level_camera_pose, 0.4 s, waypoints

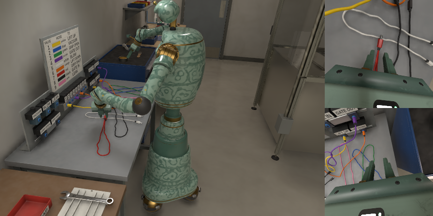R -242 572 1926, -49 87 7, 13 -1 99, 26. L -322 766 1296, -2 89 45, 100 0 5, 25. Base. Camera 827, 2 47 88, 100 -5 0
R439643731451587507513499599026 L419692574498589545600500505025 B500500500

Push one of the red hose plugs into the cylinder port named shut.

L419696582498581559600500504025
